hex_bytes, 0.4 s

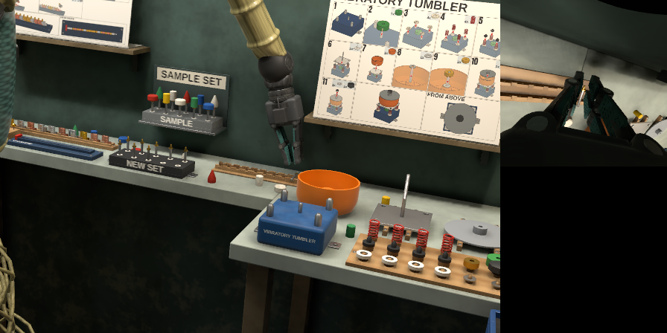R 147 463 1597, 28 96 -8, 90 -29 -32, 13. Camera 520, 2 30 95, 100 -8 0

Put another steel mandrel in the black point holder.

8248328857E67CE7F9E2C
